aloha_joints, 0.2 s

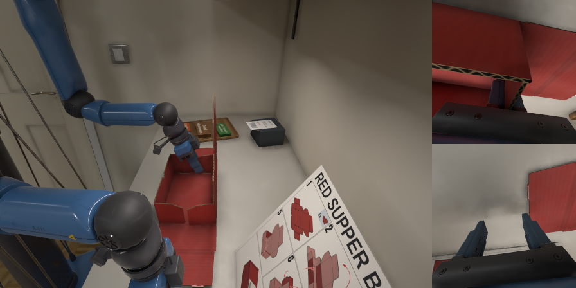R joints 10 13 87 2 -91 -15, 550 -293 46, 17 1 -98, -8 100 0, 65. L joints -10 1 95 -6 -72 16, 529 155 21, 42 3 -91, -8 100 -1, 6. Torso joints 803. Base. Camera 657 -509 518, -9 86 -51, 100 10 -1
[-0.182, 0.017, 1.664, -0.109, -1.265, 0.276, 0.07, 0.182, 0.234, 1.524, 0.043, -1.589, -0.263, 0.69, 0.803, 0.000, 0.000, 0.000]

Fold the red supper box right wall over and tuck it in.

[-0.181, 0.005, 1.647, -0.115, -1.226, 0.280, 0.00, 0.176, 0.239, 1.477, 0.040, -1.547, -0.258, 0.69, 0.802, 0.000, 0.000, 0.000]
